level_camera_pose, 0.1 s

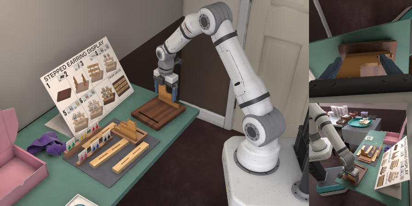R 46 1049 1452, 0 100 0, 74 0 -67, 92. Base. Camera 1111, 0 60 80, 100 1 0
R511762613500600500574500433092 B500500500

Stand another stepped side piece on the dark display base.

R511759613
